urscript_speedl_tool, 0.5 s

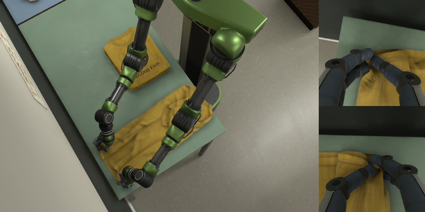R -347 1895 341, -40 86 -33, -64 0 77, 0, tips 0 1 142, 12 5 148, -12 15 143. L -213 1892 153, -34 90 -26, -61 0 79, 0, tips 0 6 146, 12 -6 148, -12 -8 147. Base. Camera 2715, -1 96 29, 100 1 0

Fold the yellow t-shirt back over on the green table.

speedl(in_tool([0.021, -0.002, -0.068, -0.01, 0.08, 0.00]), a=5) # right
rq_move(255) # right
set_thumb([0.000, -0.021, 0.017]) # right
set_index([0.000, 0.019, 0.013]) # right
set_middle([0.000, 0.019, 0.006]) # right
speedl(in_tool([0.011, -0.002, -0.071, 0.00, 0.20, 0.00]), a=5) # left
rq_move(255) # left
set_thumb([0.000, 0.024, 0.016]) # left
set_index([0.000, -0.019, 0.010]) # left
set_middle([0.000, -0.019, 0.010]) # left
set_base([0.000, 0.000, 0.000])
